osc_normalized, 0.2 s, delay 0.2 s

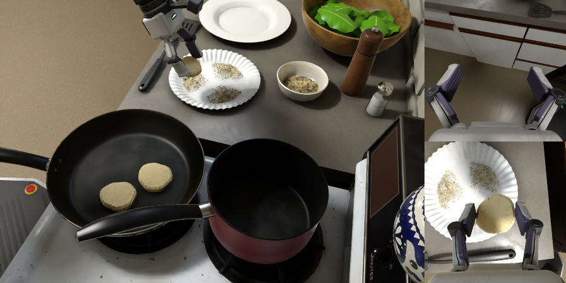R 679 -292 105, 32 -39 -87, -78 -62 -1, 60. L 592 297 221, 69 -38 -62, -54 -84 -8, 96. Camera 382 -922 647, 32 56 -76, 88 -48 2

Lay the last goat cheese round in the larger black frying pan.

[-0.248, -0.163, 0.041, 0.014, 0.013, -0.049, -0.21, 0.001, 0.000, 0.000, 0.000, 0.000, 0.000, -1.00]
